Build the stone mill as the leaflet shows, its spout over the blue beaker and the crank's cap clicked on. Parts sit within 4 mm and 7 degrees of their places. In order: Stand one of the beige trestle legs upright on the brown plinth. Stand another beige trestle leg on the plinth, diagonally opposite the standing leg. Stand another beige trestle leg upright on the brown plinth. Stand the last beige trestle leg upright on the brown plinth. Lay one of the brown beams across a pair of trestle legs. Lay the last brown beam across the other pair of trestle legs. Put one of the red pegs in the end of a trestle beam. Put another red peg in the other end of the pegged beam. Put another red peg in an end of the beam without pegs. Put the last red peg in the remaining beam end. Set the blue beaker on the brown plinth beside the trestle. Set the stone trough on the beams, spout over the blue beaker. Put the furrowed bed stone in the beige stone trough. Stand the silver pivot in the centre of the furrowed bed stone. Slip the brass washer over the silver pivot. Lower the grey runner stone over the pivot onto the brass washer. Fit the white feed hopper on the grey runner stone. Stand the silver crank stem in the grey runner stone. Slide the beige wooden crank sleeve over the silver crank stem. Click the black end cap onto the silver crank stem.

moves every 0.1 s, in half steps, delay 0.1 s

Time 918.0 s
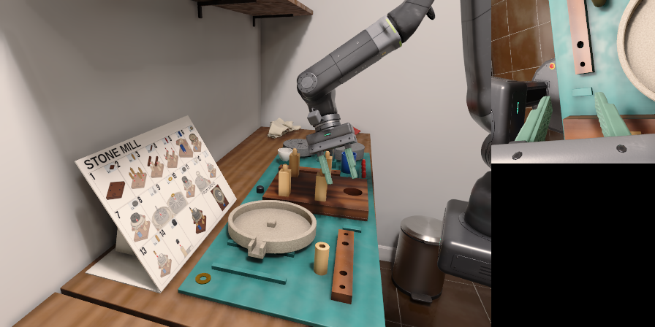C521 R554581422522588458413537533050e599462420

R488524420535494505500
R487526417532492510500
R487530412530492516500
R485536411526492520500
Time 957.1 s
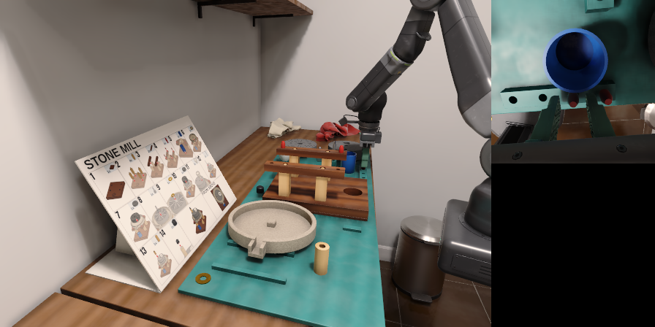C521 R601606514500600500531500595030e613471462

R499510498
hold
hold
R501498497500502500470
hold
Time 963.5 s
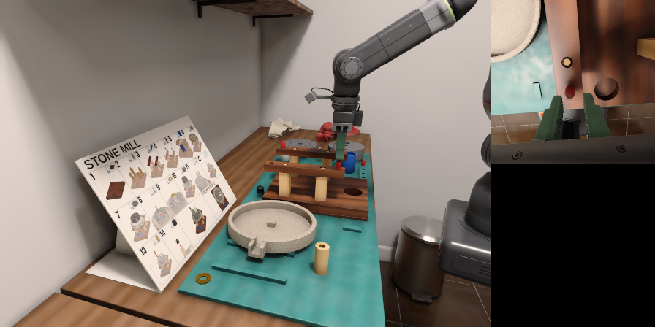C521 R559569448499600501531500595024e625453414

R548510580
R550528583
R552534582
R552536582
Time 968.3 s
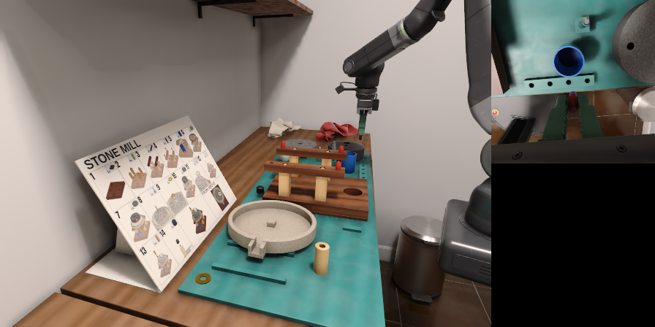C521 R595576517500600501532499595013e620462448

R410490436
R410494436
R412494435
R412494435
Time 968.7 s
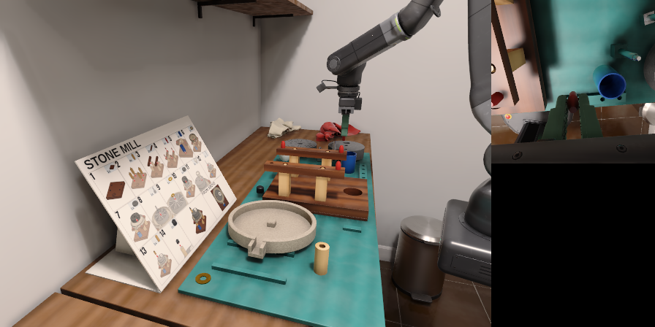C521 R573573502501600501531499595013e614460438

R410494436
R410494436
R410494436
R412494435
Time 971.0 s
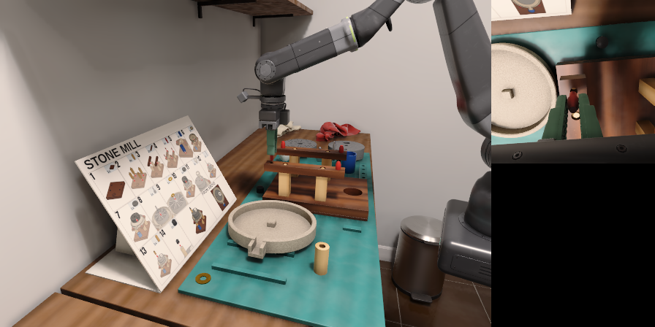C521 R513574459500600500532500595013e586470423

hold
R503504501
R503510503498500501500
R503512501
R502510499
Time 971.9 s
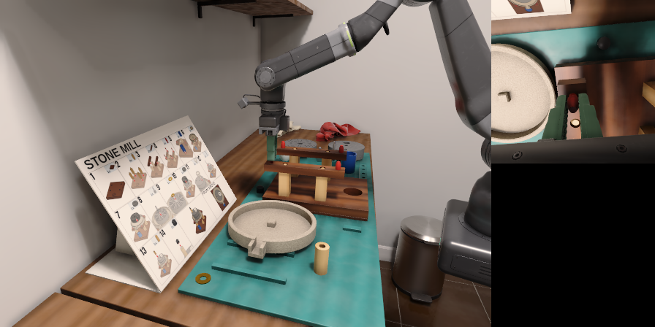C521 R513578460500600500532501595013e584471424

hold
R502502499
hold
hold
hold
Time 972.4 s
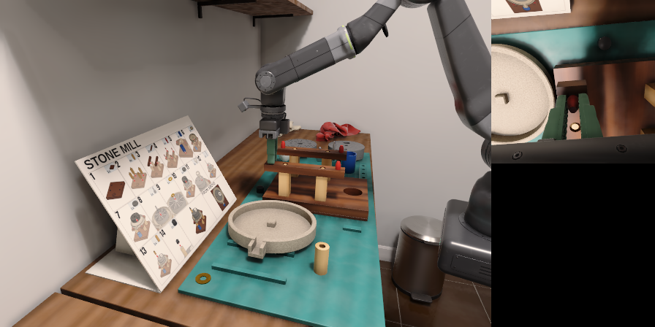C521 R513580460499600500532501595013e584472424

R502500499500500500511
hold
hold
hold
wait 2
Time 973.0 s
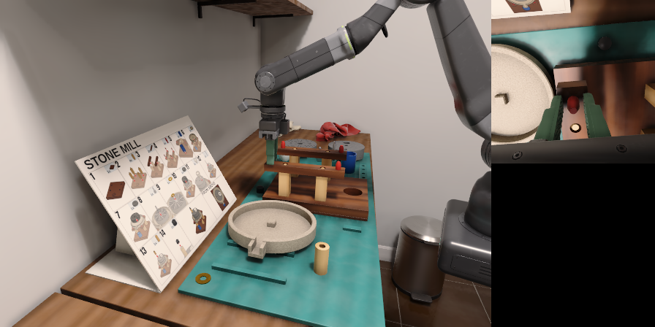C521 R513581460500600500531500595024e583472424

R502492499
R502482499
R503470501
R503460501
R521462513
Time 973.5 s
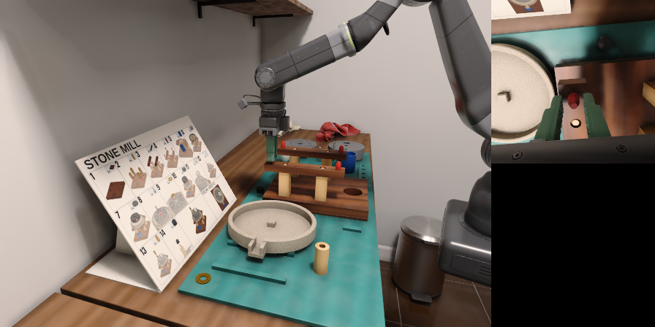C521 R513577460500600500531500595024e585471424

R550474538
R573488556500500500540
R581500564500500500540
R582506566500500500540
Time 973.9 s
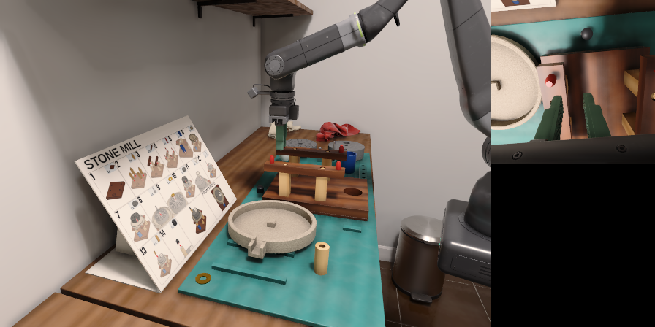C521 R522572467499600500531501595024e592467426

R583510565500500500540
R583510565502500499537
R583510565
R583508563
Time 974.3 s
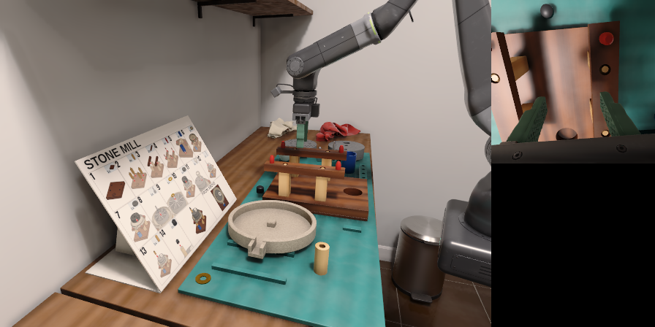C521 R540574481499600500531501595064e600464432

R583508563
R583510563
R583510565
R583508563
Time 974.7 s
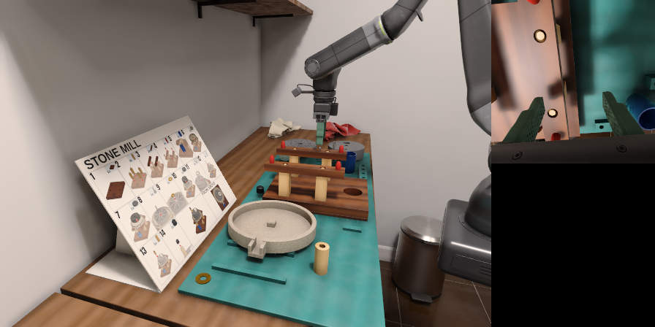C521 R558576495499600500531501595068e606463438

R583508563
R583514563
R580520562
R571532555
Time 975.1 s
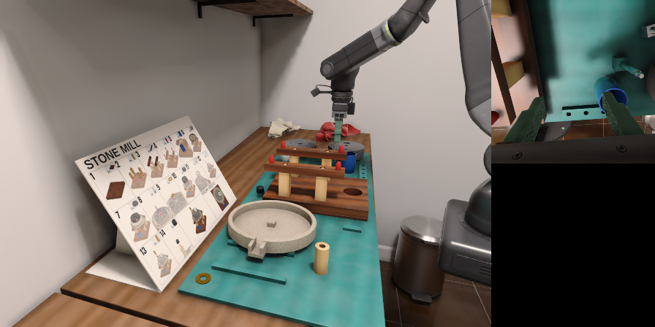C521 R576579509499600500531501595068e611464445

R560550544
R540556529
R521548513
R507530501
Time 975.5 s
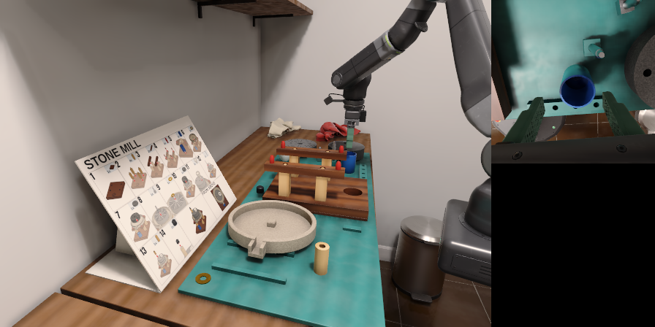C521 R589590520499600500531501595068e612469457

hold
hold
hold
hold
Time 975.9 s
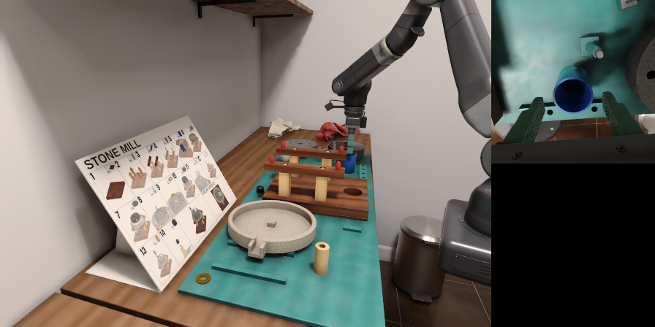C521 R589593520500600500531500595068e612469457

hold
hold
R498498496
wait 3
R502508499
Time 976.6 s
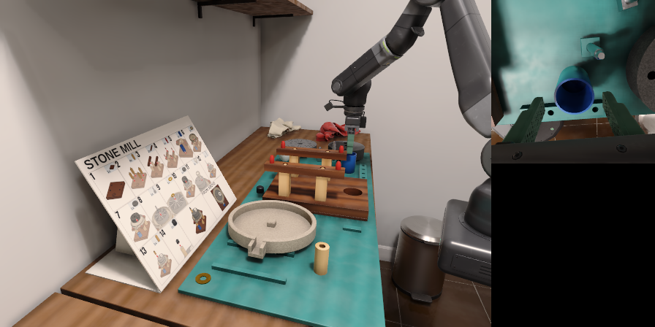C521 R589592520500600500531500595068e611469457

R502518499499500498500
R501524497
R499526498
R501524497
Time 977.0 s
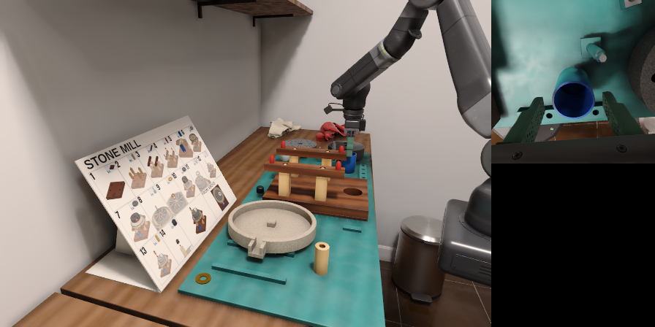C521 R589596520501600499531500595068e610471459

R501522497
R501512497
hold
hold
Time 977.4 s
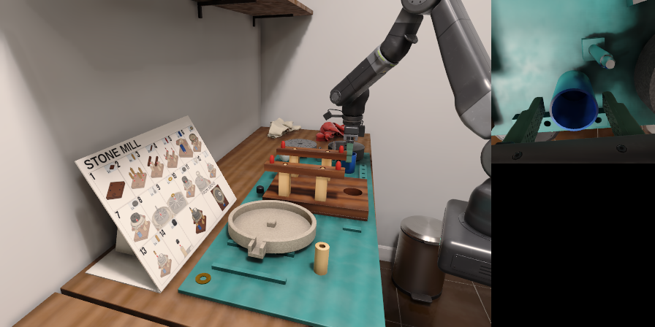C521 R589601520501600499531500595068e608473462

R501498497500500500460
R501498497500500500460
R499498498501500502460
R499498498501500502460
R502498499500500500490
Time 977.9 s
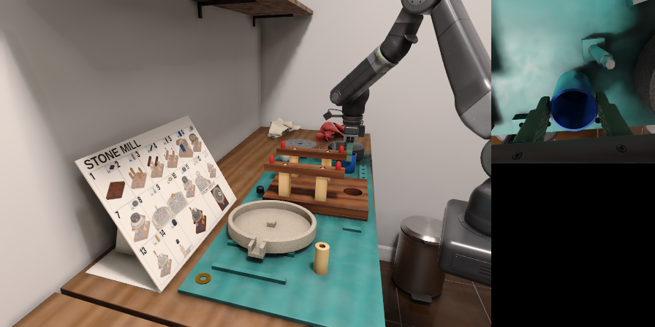C521 R589601520500600500531500595051e608473462

R502498499502500499490
R501490493502500499490
R500476485
R501464465
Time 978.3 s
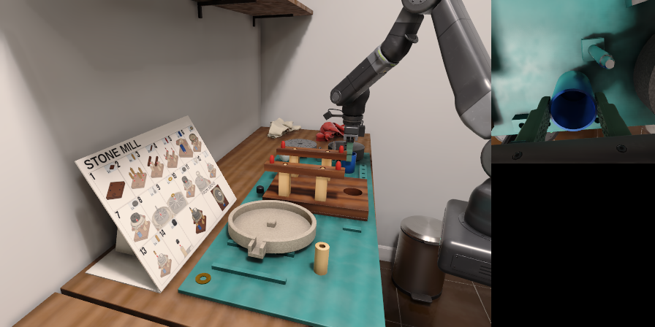C521 R589600520500600500531500595051e609472461

R498458438
R498456416
R498460406
R496464402
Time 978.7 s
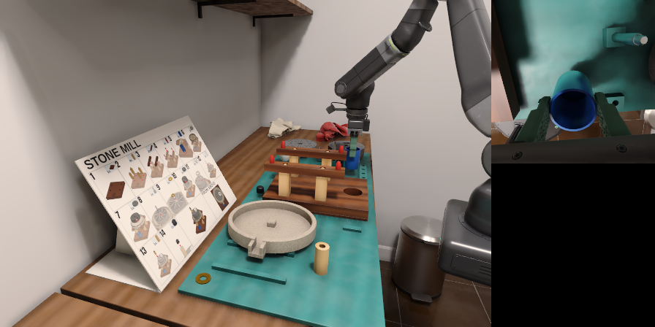C521 R588592508500600501531499595051e612465450

R496464402498500501500
R498464401
R498464401
R498466401
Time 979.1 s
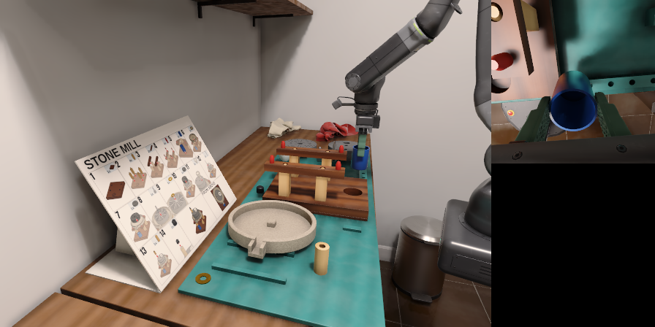C521 R587584487500600500532500595051e619457433

R495466400
R486478404
R472500412
R456526436
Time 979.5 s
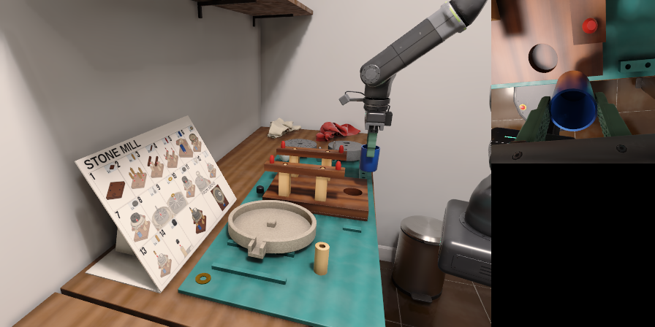C521 R586578466500600501532499595051e629453418

R446550470
R451558497
R464546506
R479526507
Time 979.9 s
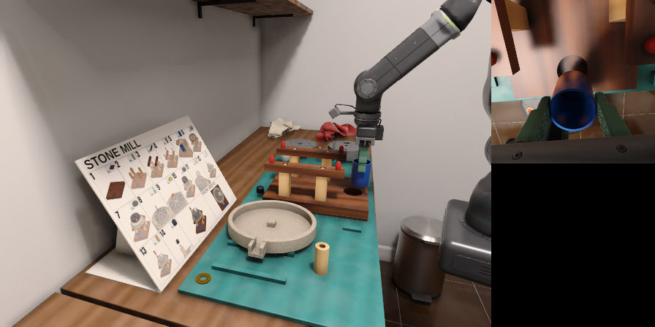C521 R576587458501600500531500595051e619455420

hold
hold
hold
hold
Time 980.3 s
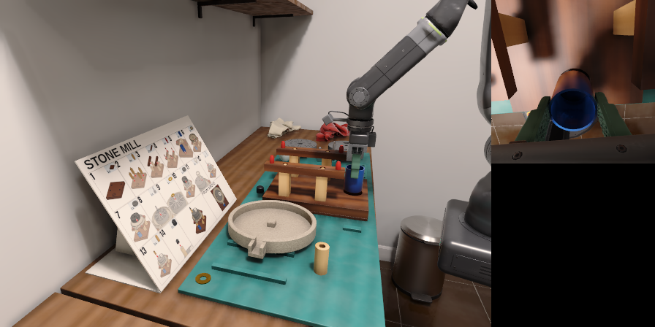C521 R573590459500600500532500595051e614457422

hold
hold
R503500501
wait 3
R500504500500502500500
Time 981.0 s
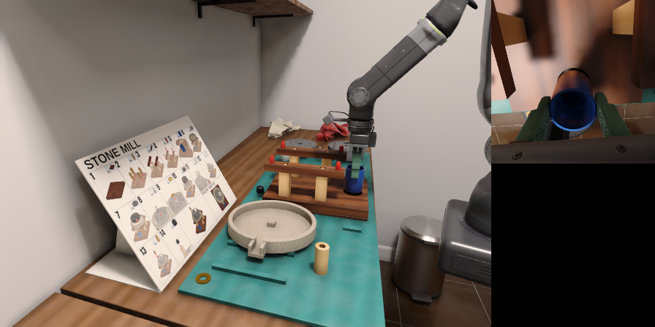C521 R574590459500600500532500595051e614457422

R501508502
R503512501
R502514499
R500518500
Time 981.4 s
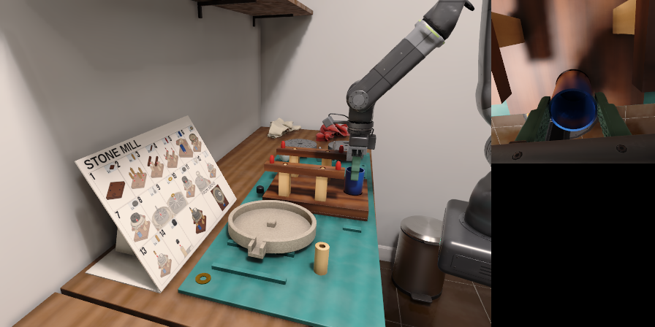C521 R574593459500600500532500595051e612457423

R500520500
R502522499
R502522499
R502514499
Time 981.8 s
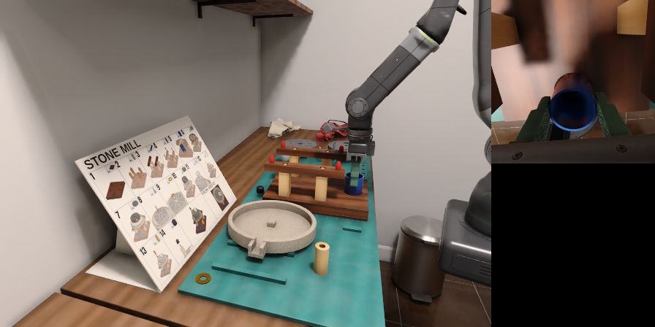C521 R574597459500600500532500595051e608459425

hold
hold
R502502499500500500512
hold
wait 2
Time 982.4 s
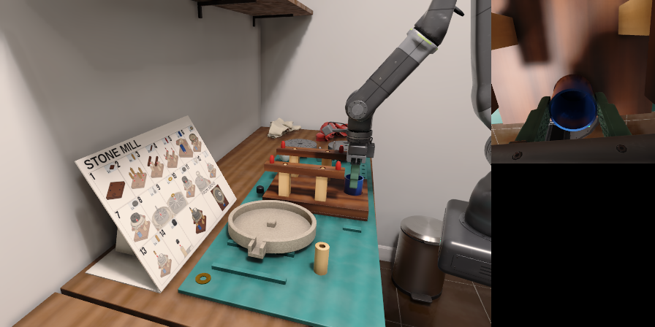C521 R573598459500600500532500595051e607460426

hold
hold
R502494499
R502484499
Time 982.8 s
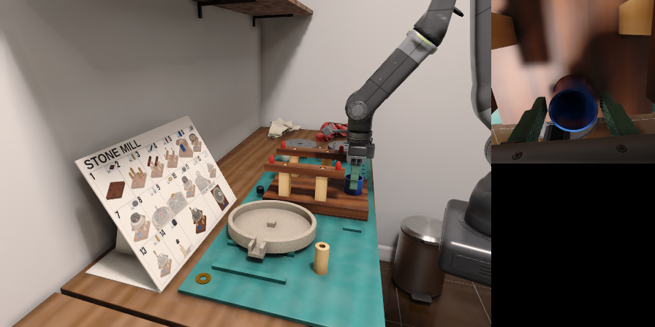C521 R574599459500600500532500595063e606460426

R502470499
R502458499
R500442500
R500420500
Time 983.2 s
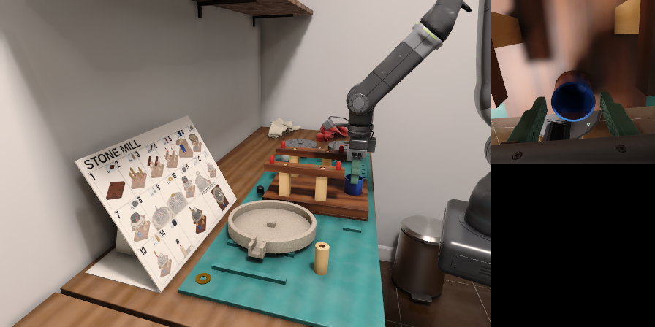C521 R574593459500600500532500595063e612458423

R492406492497500499471
R478404483
R454426472
R430460458498500501500
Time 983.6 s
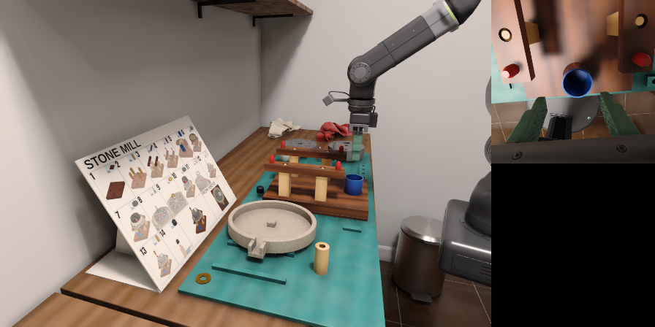C521 R570572457500600499532501595063e627453415

R416492448
R410512446
R410522446
R410526446497500503500
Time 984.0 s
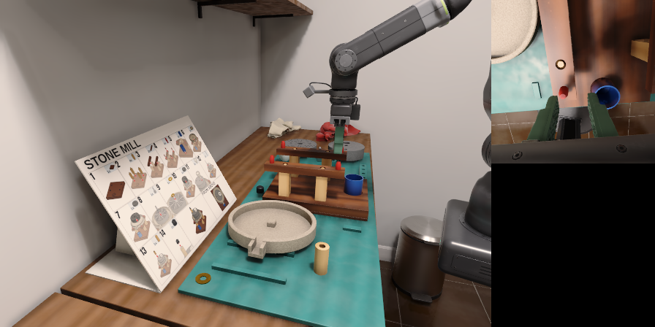C521 R555570447500600498533501595034e619455415

R412528446
R412526446
R412526446498500501500
R412528446496502502500
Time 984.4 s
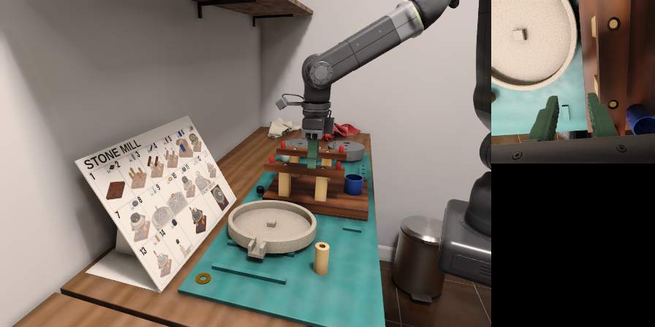C521 R535575436500600497533503595034e604459413

R418538448
R424550454
R439564463
R456576473
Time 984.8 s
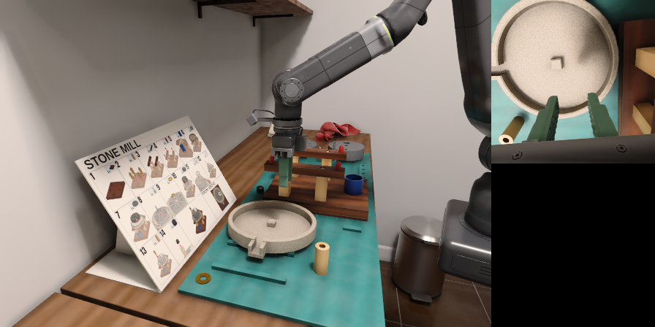C521 R516585424500600496533504594034e584470408

R476574484497500503500
R491556493
R500532500
R503512501
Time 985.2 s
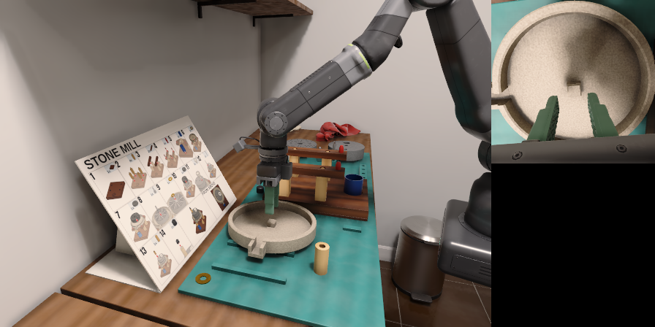C521 R510599420499600495533505594034e576476408

R503502501
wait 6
R505498502
R506502504
R505516502
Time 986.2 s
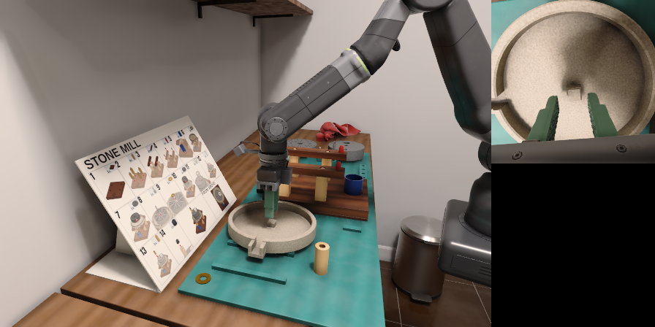C521 R511600421498600495533505594034e576476408

R502530499
R501532497
R502528499
R502516499
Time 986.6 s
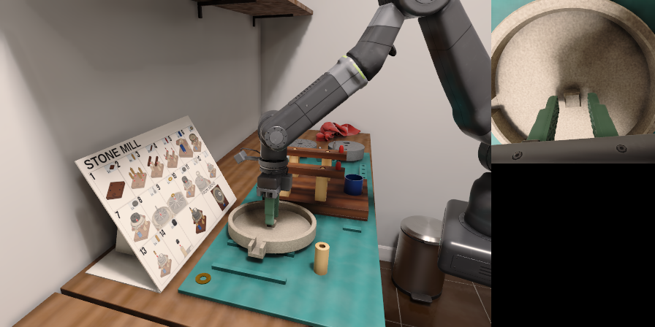C521 R511607421499600495533505594034e572480408

hold
hold
R503500501500500500466
R503500501
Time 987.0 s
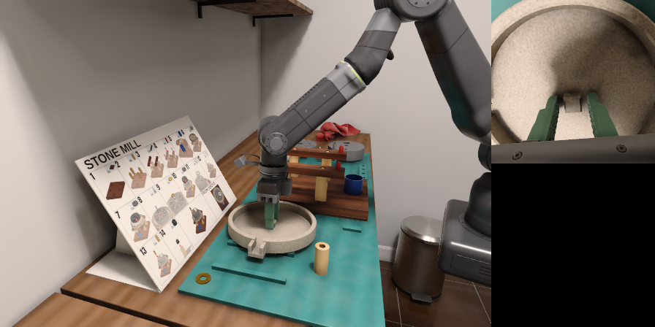C521 R511608420498600495533505594034e571480408

hold
hold
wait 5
R503494501
R503482501500498500500
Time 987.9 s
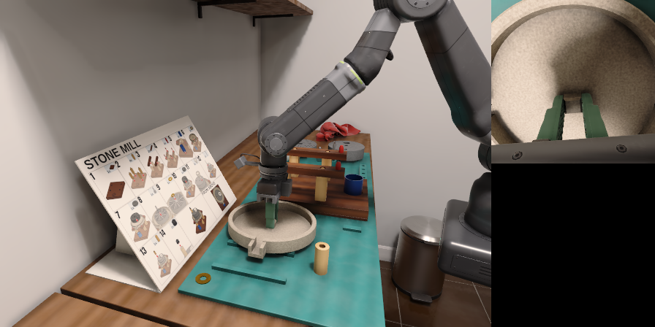C521 R511608420498600495533505594020e571480408

R503464501500496500500
R502434499501488502500
R500412500501480502500
R503388501501474502500
